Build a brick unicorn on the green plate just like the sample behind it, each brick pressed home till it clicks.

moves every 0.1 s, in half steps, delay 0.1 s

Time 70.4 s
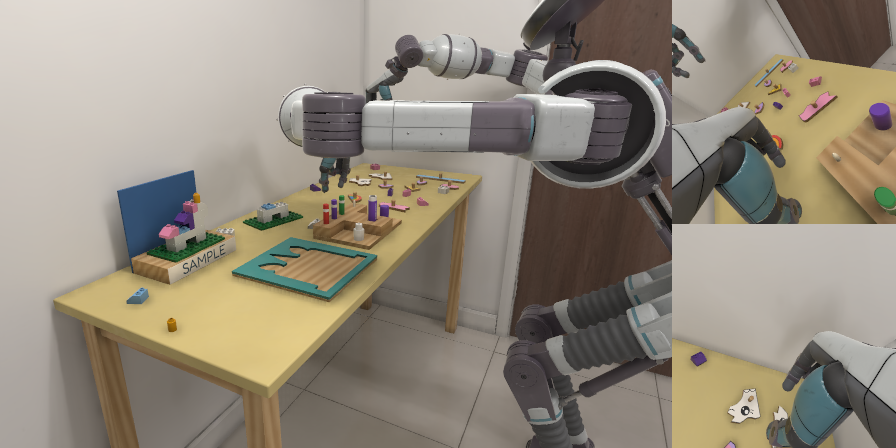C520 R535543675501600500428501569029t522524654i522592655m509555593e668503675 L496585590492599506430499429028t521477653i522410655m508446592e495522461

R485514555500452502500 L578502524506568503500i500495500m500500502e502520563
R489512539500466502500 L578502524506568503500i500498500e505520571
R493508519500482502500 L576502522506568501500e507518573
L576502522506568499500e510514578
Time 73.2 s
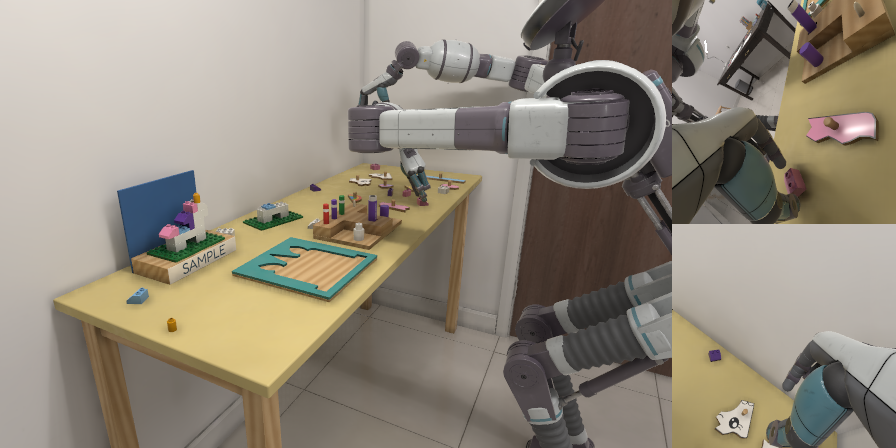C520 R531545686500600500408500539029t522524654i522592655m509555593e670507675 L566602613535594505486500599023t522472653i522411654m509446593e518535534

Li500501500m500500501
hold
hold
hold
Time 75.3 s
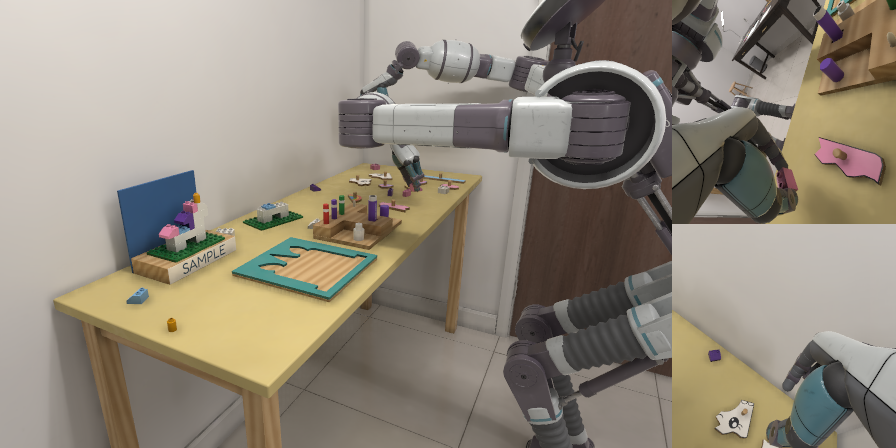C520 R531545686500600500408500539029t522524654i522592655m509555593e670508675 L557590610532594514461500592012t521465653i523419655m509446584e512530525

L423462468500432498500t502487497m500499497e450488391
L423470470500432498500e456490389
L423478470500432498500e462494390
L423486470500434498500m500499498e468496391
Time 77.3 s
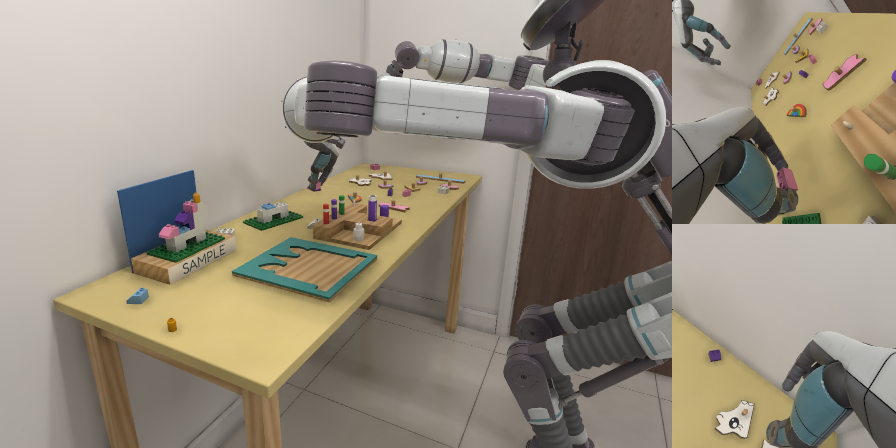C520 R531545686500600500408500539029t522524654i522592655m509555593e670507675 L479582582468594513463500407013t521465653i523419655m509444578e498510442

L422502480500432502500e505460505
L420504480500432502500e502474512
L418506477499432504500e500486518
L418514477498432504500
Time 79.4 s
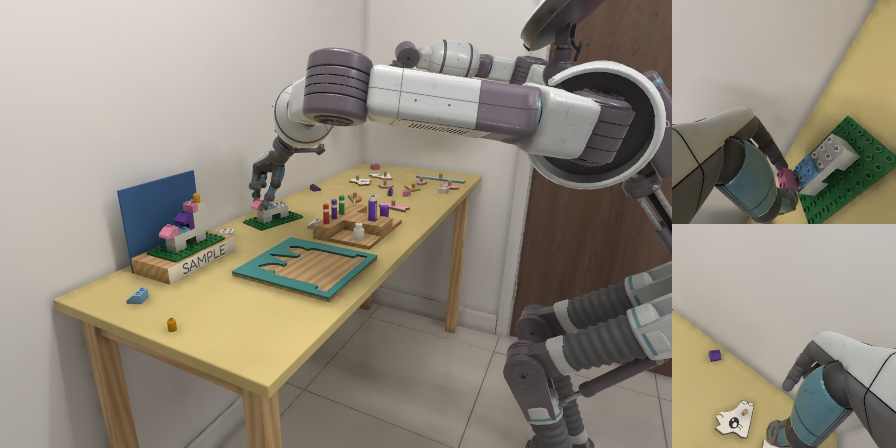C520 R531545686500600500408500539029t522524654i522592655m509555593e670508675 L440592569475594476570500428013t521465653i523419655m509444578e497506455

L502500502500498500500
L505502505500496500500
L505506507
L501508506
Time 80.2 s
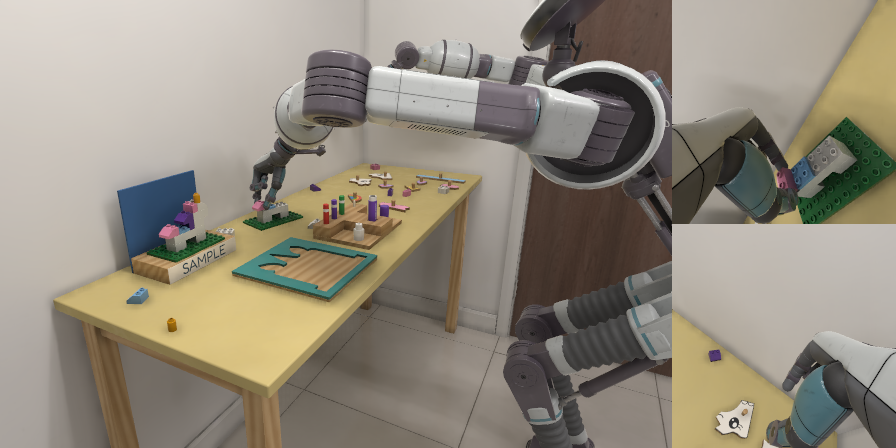C520 R531545686500600500408500539029t522524654i522592655m509555593e670508675 L440593570475594475571500429013t521465653i523419655m509444578e497507457

L500502500
hold
hold
L500506500t503479494i503520494m500500501
L498512500t503473491i504526491
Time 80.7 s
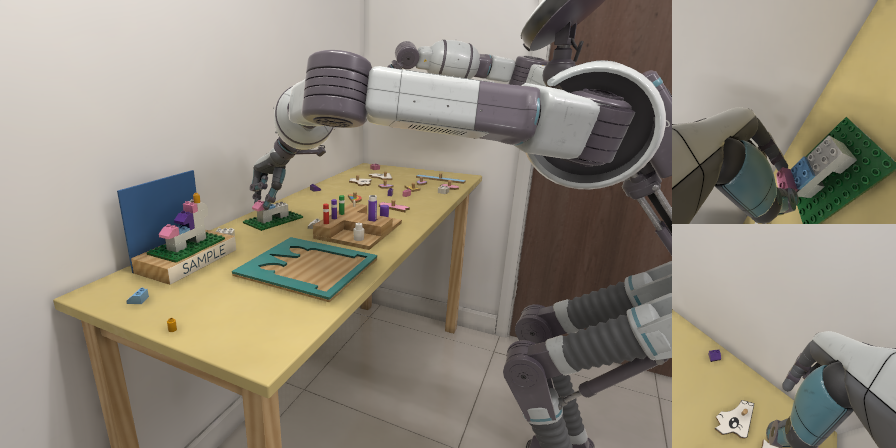C520 R532545686500600500408500539029t522524654i522592655m509555593e670508675 L440593570475594475571500429013t521465653i523419655m509444578e497507457

L498516500t503472491i504527491
L498518498t504472491i505528490
L498516498
hold
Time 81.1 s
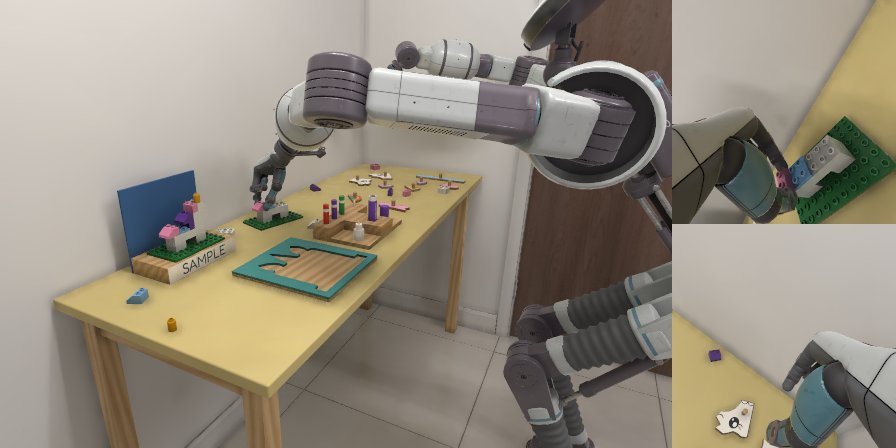C520 R532545686500600500408500539029t522524654i522592655m509555593e670508675 L441594570475594475571500429012t521465653i523419654m509444579e497508457

hold
R502500484500514500500 L498510500t502485496i502514496
R506496467500530500500 L498504500t499500500i500501500
R513490445500548500500 Lt500501500i500499500
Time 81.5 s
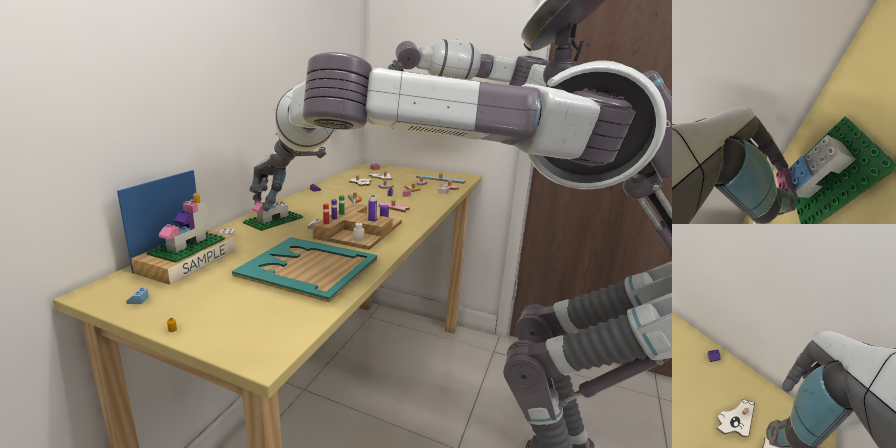C520 R532545684500600500410500544029t522524654i522592655m509555593e670508675 L440594570475594475571501430013t521465653i523419654m509444579e497508457

R516488436498558498500e488474496 L498502500
R517490428500562498500e472466494 Lt501500500i500499500
R517490428500564498500e459462493 L500492500
R520496426500566498500 L500474500t500504500i499496500m500500501e502484498
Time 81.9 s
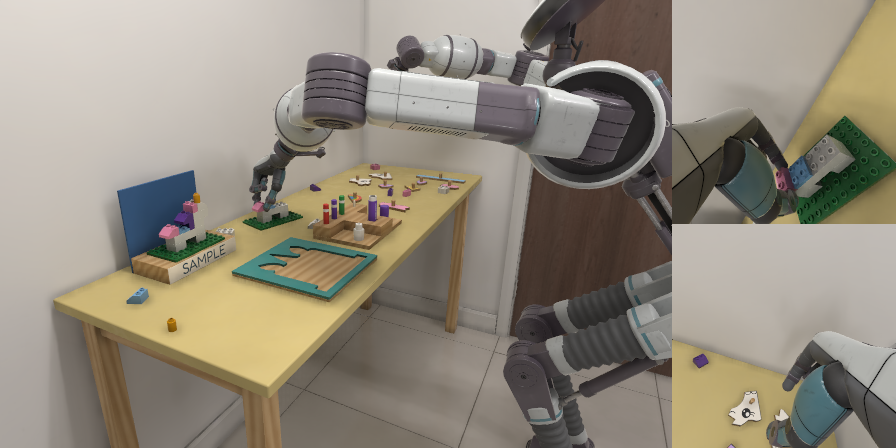C520 R536543672499600500434500575029t522524654i522592655m509555593e668503675 L440594570475594475571500430016t521467653i523417655m509444579e497508457

R522502426500566498500 L498446498t500508500i499492500m500501506e505472493
R522526426500564498500 L495418489502498498500t500506500m500500507e509460479
R521554430501560496500 L493404479504498497500i499497500m500500507e511460465
R516584440499554496500 L487396472505498495500m500500507e511462461
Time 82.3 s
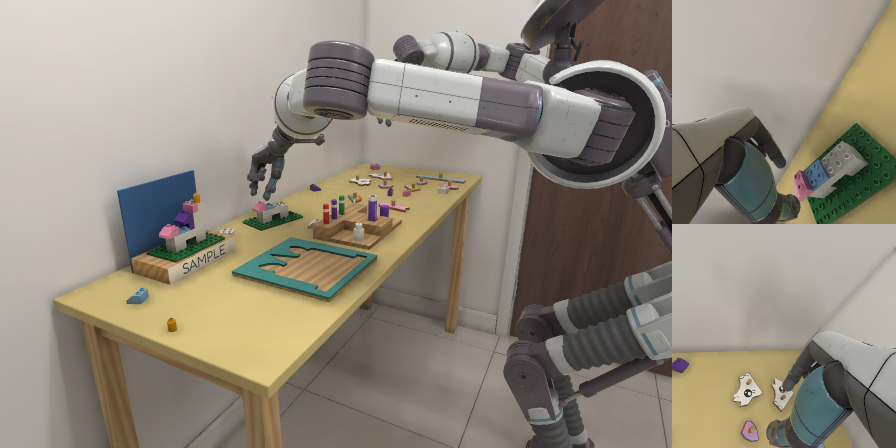C520 R540546658498600500473499596029t522524654i522592655m509555593e659497673 L440582568476594476571500430026t521474653i522409655m509445585e498503455

R512596451499544496500 L483394472505498493500i500501500m500501506e514462457
R511608459499538496500 L482396467505498493500e515460460
R511610463500532498500 L484396468507498493500e515466460
R509606465500530498500e446518493 L479396461507496493500m500500501e516470458
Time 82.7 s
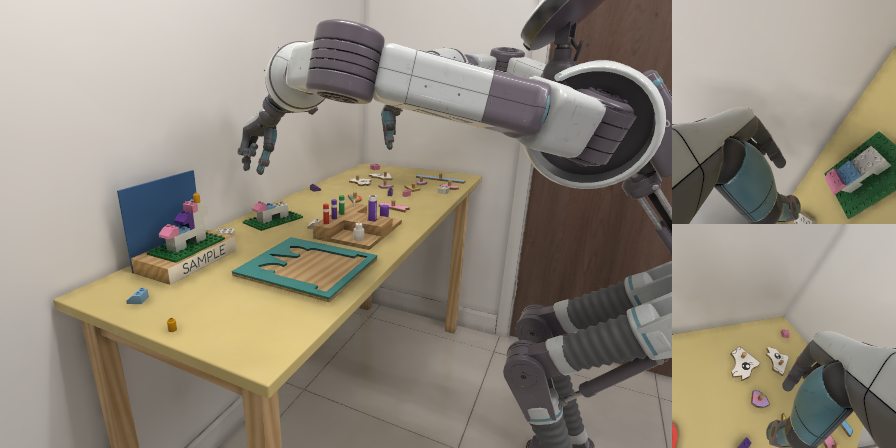C520 R543565648500600500503500600029t522524654i522592655m509555593e646500672 L437562562480596480572500431026t521474653i522410655m509446592e500496447

R509606463500530498500e443498487 L474406448509496489500e514480453
R508602467500528498500e443494485 L463434429514496486500e514496439
R508596471500524500500e453512490 L455466412518494484500
R507576481498516500500 L450494403518492482500
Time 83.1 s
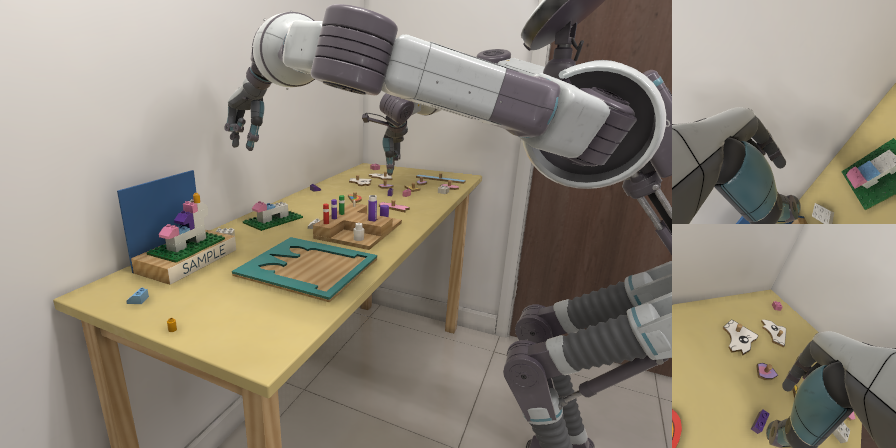C520 R545586642500600501523499597029t522524654i522592655m509555593e635502670 L432545551488598487574500433026t521474653i522410655m509446593e504491437

R503556490498508500500 L455508410518494482500
R500530498 L463510429514496486500e511528447
L474508448509496491500
R502500502 L487504474504498497500
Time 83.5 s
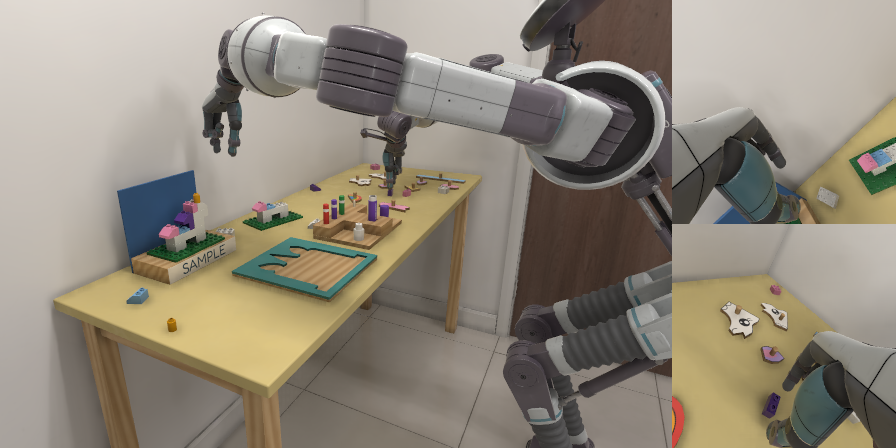C520 R546596639500600500528500596029t522524654i522592655m509555593e631507669 L424546535499600498576500436026t521474653i522410655m509446593e506498423

L497504490
L500502500500500500500
hold
hold
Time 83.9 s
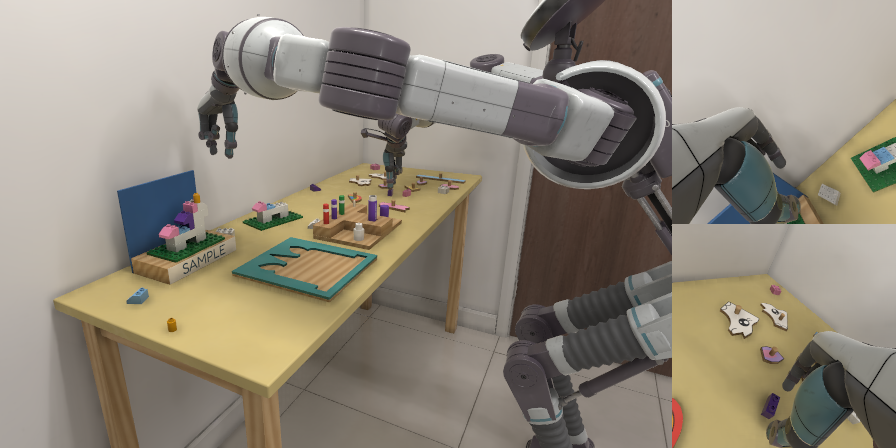C520 R546596640500600500528500596029t522524654i522592655m509555593e631507669 L423547532500600500577500436026t521474653i522410655m509446593e507499421

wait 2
L502498500
hold
L502498500
hold
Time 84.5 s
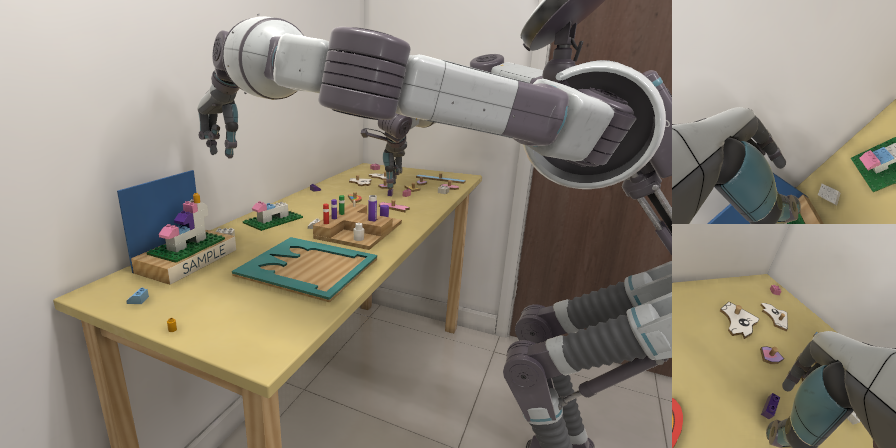C520 R546596640500600500528500596029t522524654i522592655m509555593e631507669 L423546532500600500577500436026t521474653i522410655m509446593e507499421

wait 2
R497518506500502500500t500503500i500497500
R496536512t500506499i500495499m500500499
R496544512t500502500i500499500m499500500
R497536508t500502500i500498500
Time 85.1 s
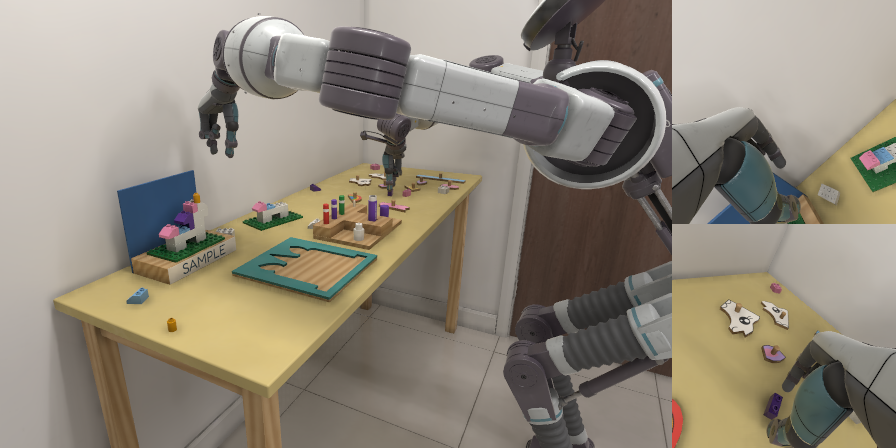C520 R546599641500600500529500596025t522527653i522589654m509555593e630509670 L423546532500600500577500436026t521474653i522410655m509446593e507499420

R500520502t500507499i501493499m500500498
Rt500501500i500499500m500500501
R500500500t500498500i500502500m500500501
Ri499504501
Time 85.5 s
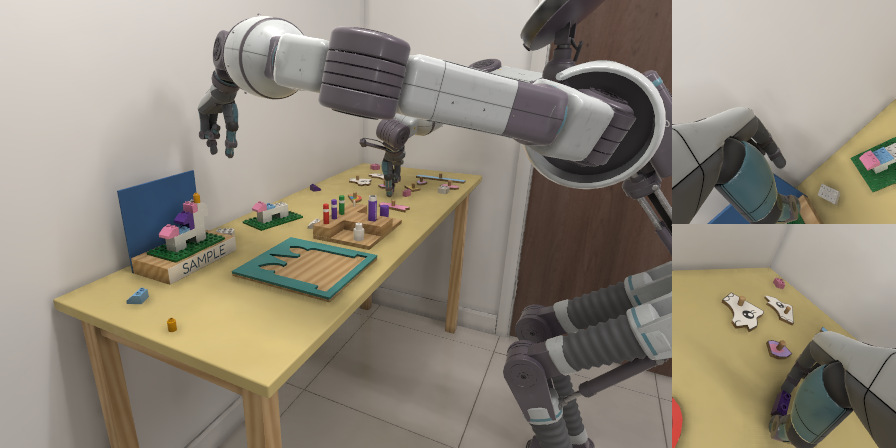C520 R545604642500600500529500596018t522531653i523585654m508554591e630511670 L423546532500600500577500436026t521474653i522410655m509446593e507499421

hold
Rt500499500
Rt500502500i500499500
Rt500505500i501495500
hold
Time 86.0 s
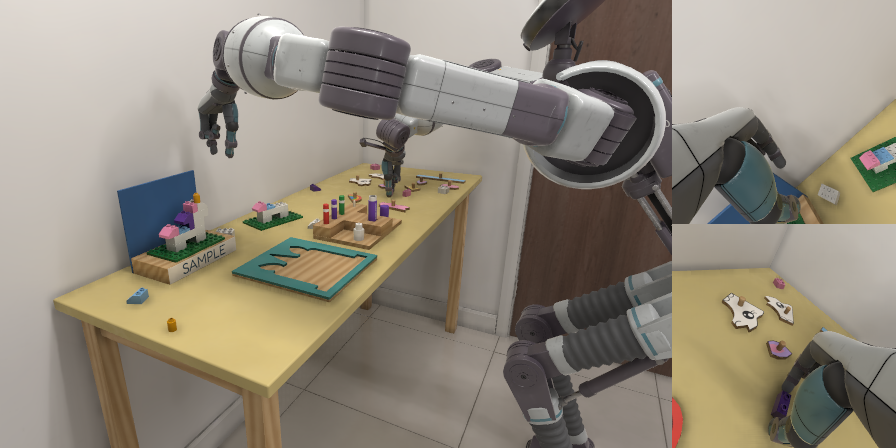C520 R545604642500600500529500596022t522529653i522588655m508554593e630511670 L423546532500600500577500436026t521474653i522410655m509446593e507499421

Rt500504500i501495500
Rt499504500i500495500
Ri500495500
Rt500499500i500499500
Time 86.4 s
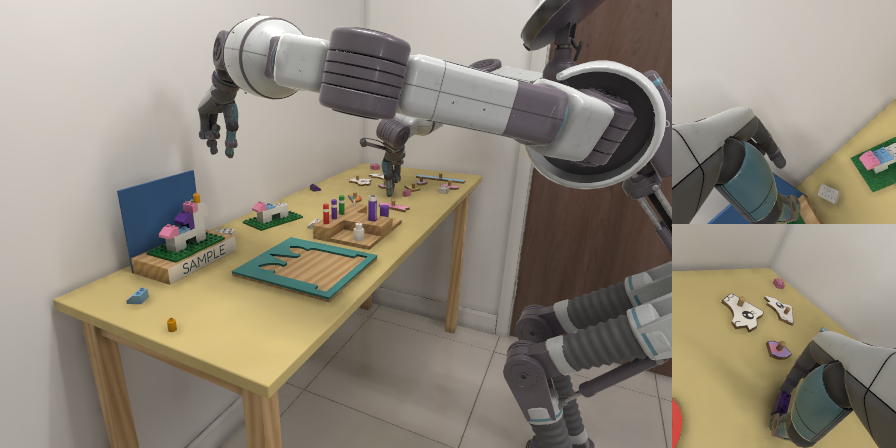C520 R545604642500600500529500596015t521534653i523583655m508554593e630511670 L423546532500600500577500436026t521474653i522410655m509446593e507499421

Rt501504499i501494499m500500499
Rt501510497i501489497m500499496
Rt502514496i502486496
R500498500t501513497m500500496
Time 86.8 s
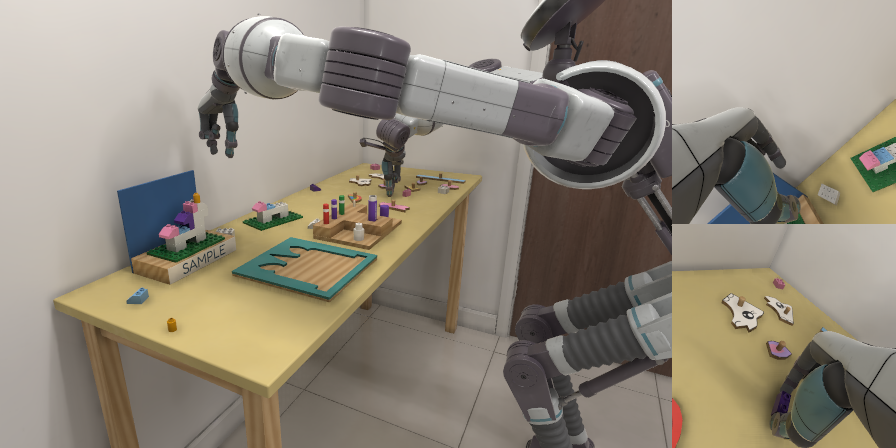C520 R545604642500600500529500596013t521534653i523581655m508554590e630511670 L423546532500600500577500436026t521474653i522410655m509446593e507499421

R500474500t501514497i502486497m500500496
R494446497m500500496
R472426482500492500500m500500496e485460488
R448426465500484498500
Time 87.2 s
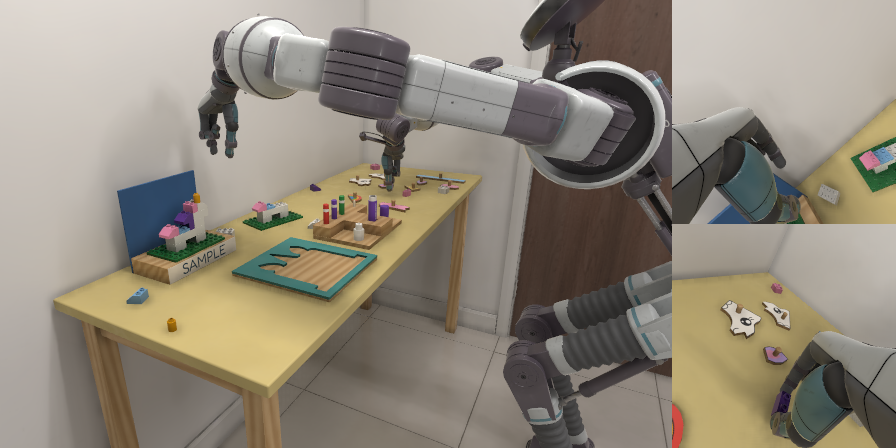C520 R545597642499600500529500596012t521535653i523581655m509554585e631509670 L423546533500600500577500436026t521474653i522410655m509446593e507499421

R426432452500476500500i502486496m500500496
R416444445500474500500
R411456442500472500500t502514497m500500497
R407466440500470500500m500501498e426478460
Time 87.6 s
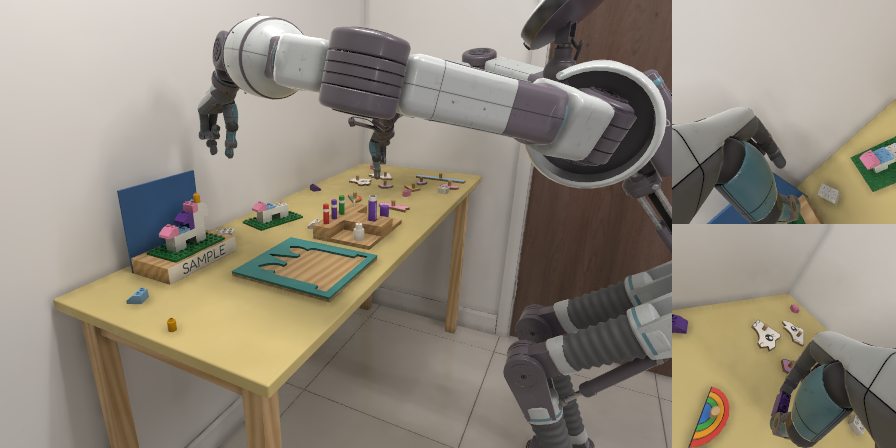C520 R530584632500600500513500599012t521535653i523581655m509554581e621502665 L423546532500600500577500436026t521474653i522410655m509446593e507499420

R405482437500468500500e427482458
R403490437500468502500e427490456
R401496437500468502500e429498457
R403500437500468502500e431500455
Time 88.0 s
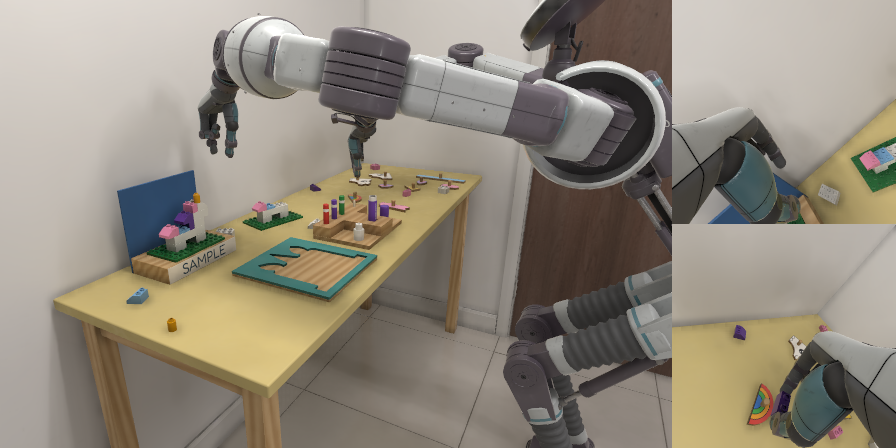C520 R511580619501600500492500600013t521534653i523581655m509555579e606498656 L423546532500600500577500436026t521474653i522410655m509446593e507499421

R401502437500470502500
R401502437499470504500
R401502437499468504500
R403500437499468504500
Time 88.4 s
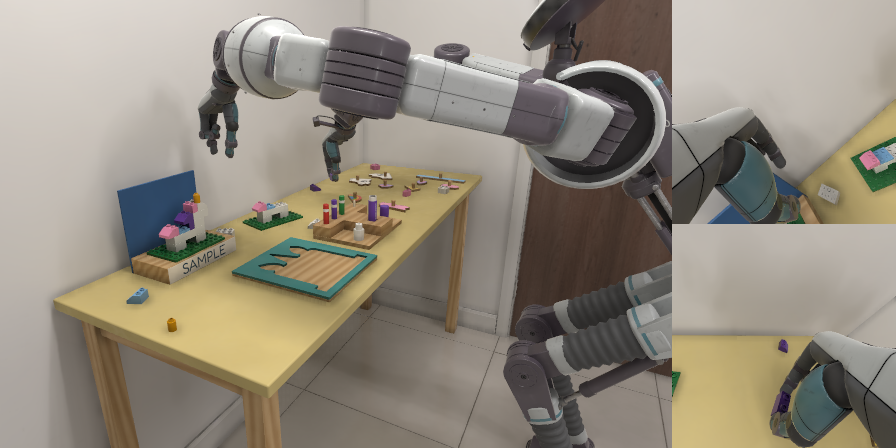C520 R492580606501600500471500596013t521534653i523581655m509555579e592499646 L423546532500600500577500436026t521474653i522410655m509446593e507499421

R403502437500468502500
R403506437498468502500
R403510437498468502500
R403514439499468504500e447518443
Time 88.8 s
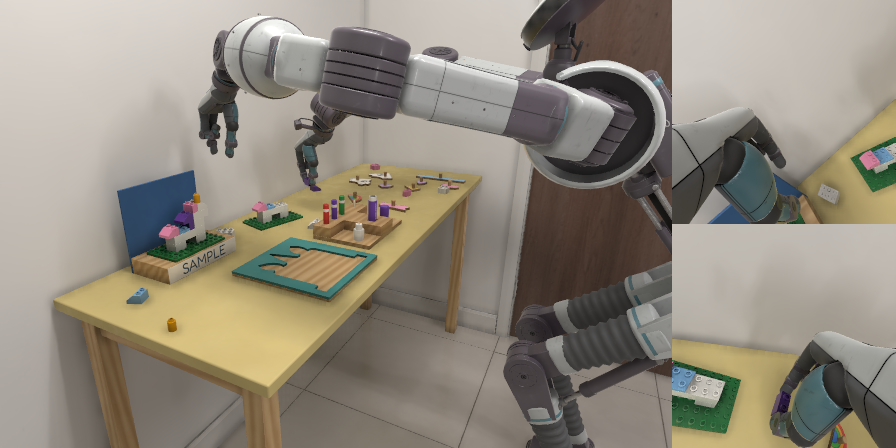C520 R472581593502600500450501587013t521534653i523581655m509555579e580501635 L423546532500600500577500436026t521474653i522410655m509446593e507499421

R407520442499470504500e449520441
R414524447499472504500
R437530460499480504500
R461536477499488504500
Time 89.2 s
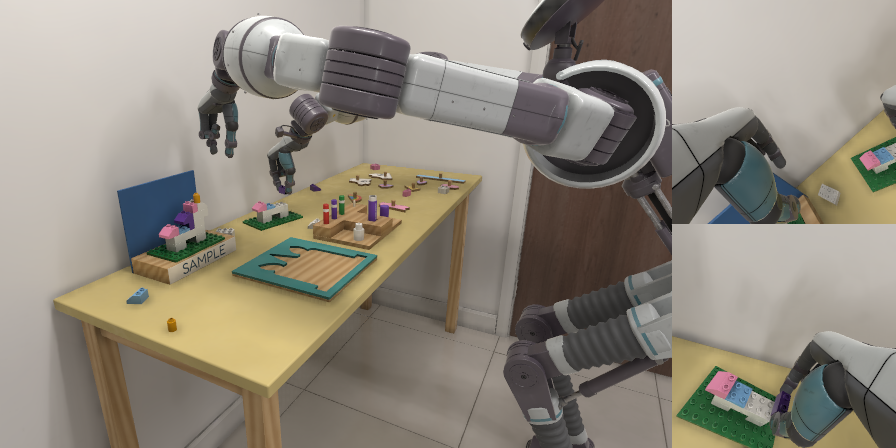C520 R454584581501600500434501575013t521534653i523581655m509555579e569505623 L423546532500600500577500436026t521474653i522410655m509446593e507499421

R483526492
R496512499500498502500
hold
hold
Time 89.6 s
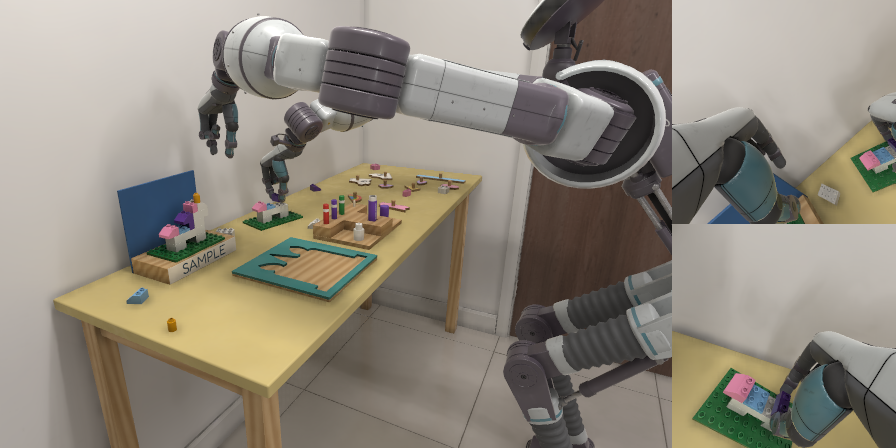C520 R451589579500600500431500573013t521534653i523581655m509555579e566509619 L423546533500600500577500436026t521474653i522410655m509446593e507499421

R500500500
R498502498
R495506495
R493510493
R491510493500502500500
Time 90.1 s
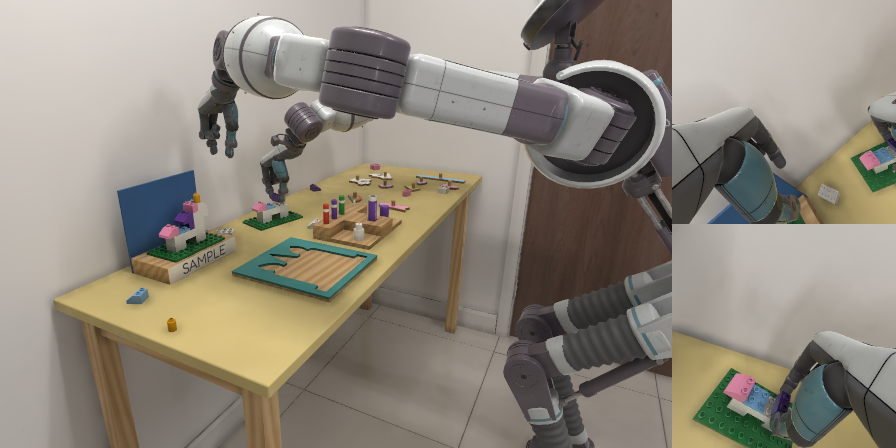C520 R451589579500600500431500573013t521534653i523581655m509555579e566509619 L423546533500600500577500436026t521474653i522410655m509446593e507499421

R493510495
R494508497
R496506499
R498504500
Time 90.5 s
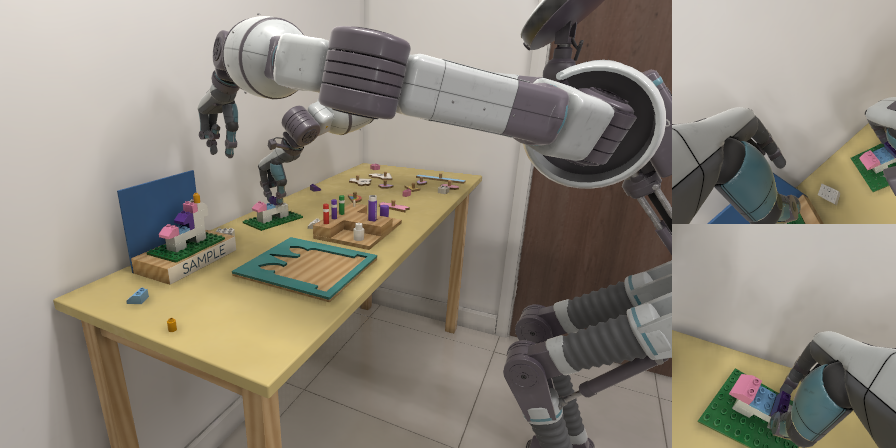C520 R449591578500600500432500573013t521534653i523581655m509555579e565511617 L423546532500600500577500436026t521474653i522410655m509446593e507499421

R500504500
hold
hold
R500506502t502517495i502484495
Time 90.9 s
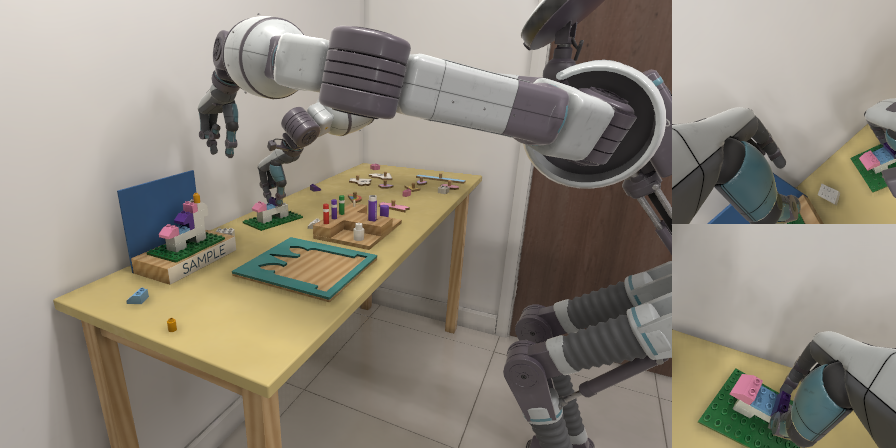C520 R449591578500600500432500573013t521534653i523581655m509555579e565511617 L423546532500600500577500436026t521474653i522410655m509446593e507499421

R500512502t503527491i504475491
R500516500t504529490i505473490
R500518500m500501499
R500516500
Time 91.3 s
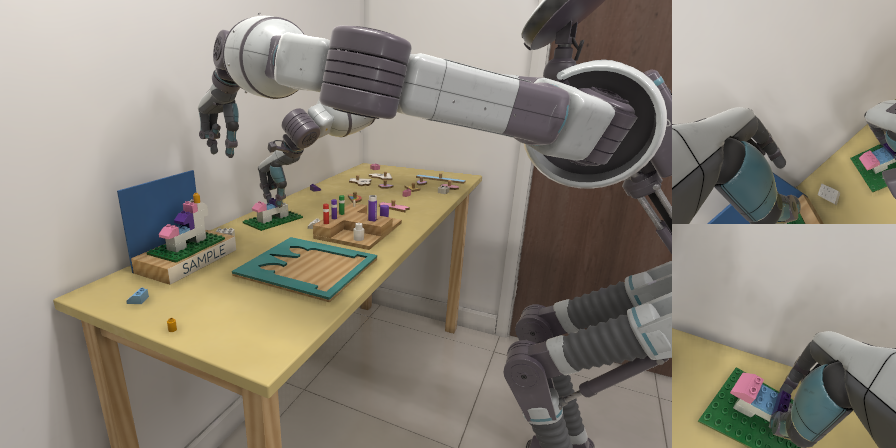C520 R449593578500600500432500573012t522535653i524580655m509555579e564512617 L424546532500600500577500436026t521474653i522410655m509446593e507499420

hold
hold
R498508502t502521494i502479493
R498504502t501507498i501493498
R500502500t500499500i501500500
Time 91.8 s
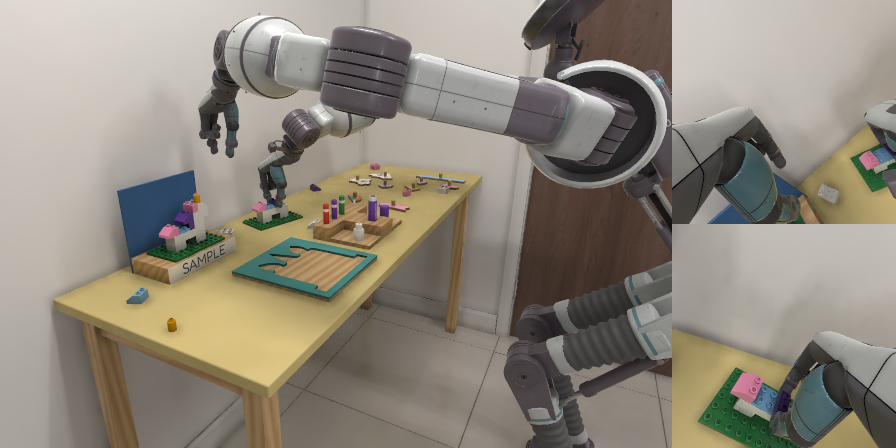C520 R449593578500600500432500573013t522535653i523580654m509556579e564512617 L424546532500600500577500436026t521474653i522410655m509446593e507499421

R500502500i501501500
R500500500
R500496500t500500499i500501500
R502472500t500498500i499503500
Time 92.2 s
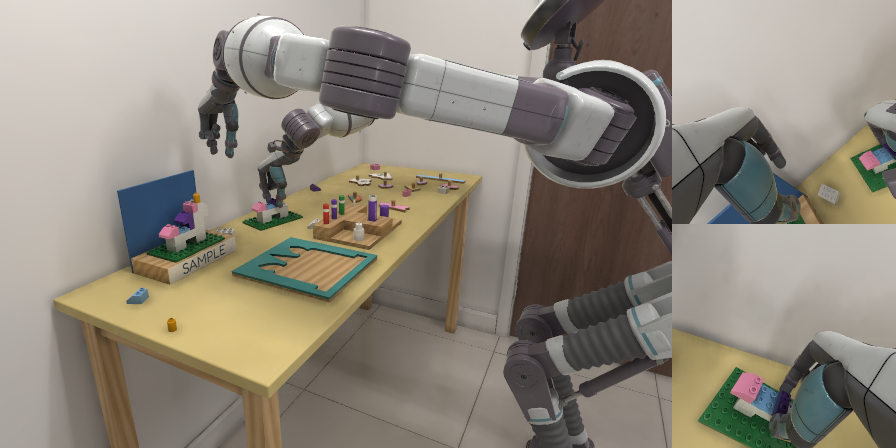C520 R449593578500600500432500573016t522533653i524583655m509556579e564512617 L423546532500600500577500436026t521474653i522410655m509446593e507499421

R507450505500502500500t500493500i499507500m500499504
R538446519500510500500t500491501i498509500m500498509
R574464534500520500500t500494501i499506500m500498509
R599480545500526500500t500497500i499502500m500500508
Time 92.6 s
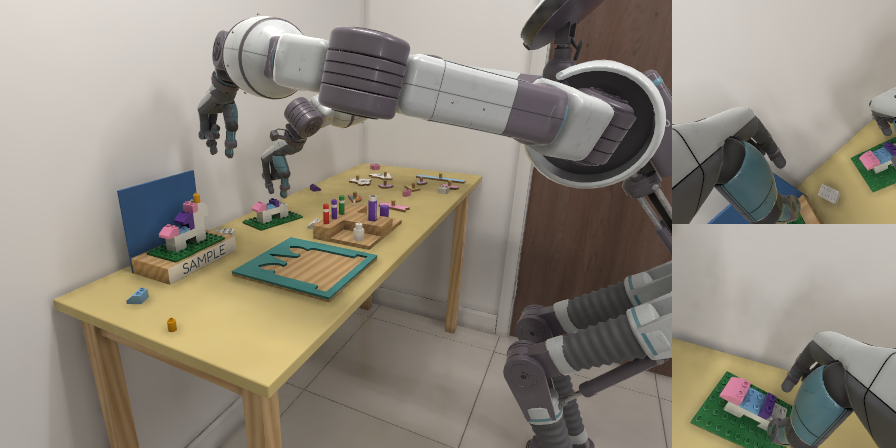C520 R454585580500600500435500576026t522526653i522591655m509554585e567507619 L423546532500600500577500436026t521474653i522410655m509446593e507499421

R605486548500528498500m500500505
R605488548498530498500m500500504
R605488548498530498500m500500502
R605490548500530498500e558476554
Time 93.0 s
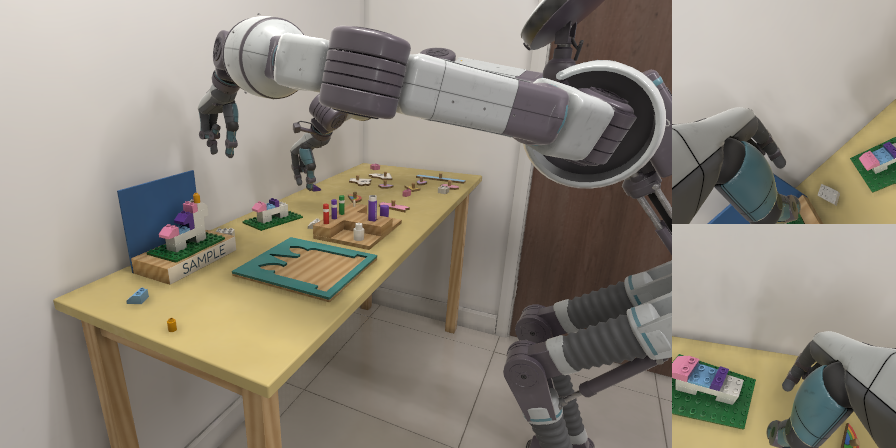C520 R474581590499600500451500587028t522524653i522592655m509554592e577502632 L423546533500600500577500436026t521474653i522410655m509446593e507499421

R607492548501528496500e556480550
R607492548501528496500e555482545
R606494550501530496500
R606494550501530496500
